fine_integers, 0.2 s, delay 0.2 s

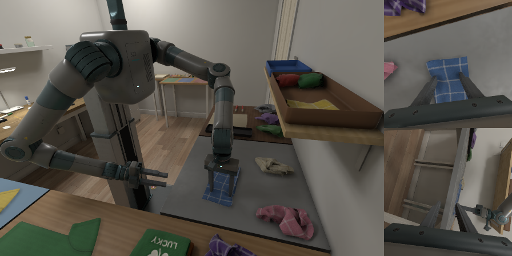R 248 -176 759, 93 25 -26, 25 7 97, 47. L 520 -195 774, 0 1 -100, -99 11 0, 70. Camera 591 -769 1377, -27 85 -46, 96 28 -5
24803,-17622,75856,12298,16168,12378,4736,51995,-19488,77366,-20964,23364,84,6995

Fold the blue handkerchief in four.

24810,-17626,75857,12296,16158,12380,4736,50141,-19823,77058,-18482,25420,-18,7000
